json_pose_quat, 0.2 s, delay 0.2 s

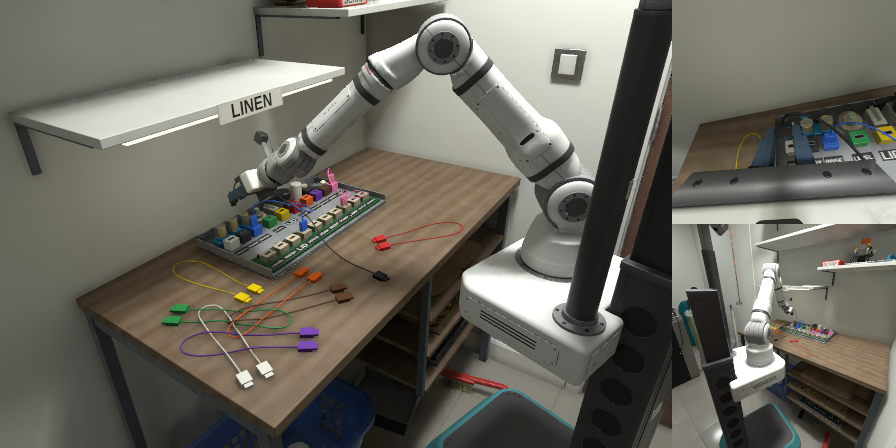R 641 461 163, 76 32 -56, 27 -95 -18, 21. Base. Camera -374 918 651, 71 -53 -47, -61 -79 -4
{"arm": {"position": [0.641, 0.461, 0.163], "rotation": [0.143, -0.880, -0.082, -0.445], "gripper": 0.021}, "base": [0.000, 0.000, 0.000]}

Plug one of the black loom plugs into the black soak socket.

{"arm": {"position": [0.674, 0.440, 0.104], "rotation": [0.067, -0.874, -0.122, -0.465], "gripper": 0.000}}
